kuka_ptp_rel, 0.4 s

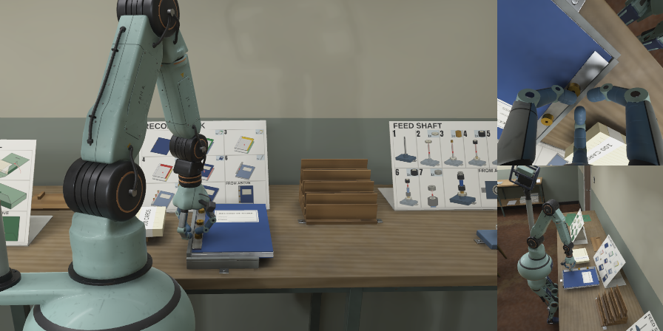R joints 27 21 140 9 14 -133, 273 -145 56, 1 -1 -100, -13 99 -1, 21, tips 0 -15 130, 18 10 132, -18 10 133. Torso joints 313. Base. Camera -915 -233 683, 94 -5 -34, -5 -100 1

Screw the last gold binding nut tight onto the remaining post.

PTP_REL {A1 0.23, A2 -1.00, A3 3.11, A4 -0.22, A5 -2.08, A6 -7.22}
GRIP(30.6)
SET_thumb({thumb_x 0.0, thumb_y -5.5, thumb_z 1.0})
SET_base({forward 0.3, left 0.0, turn_left 0.02})
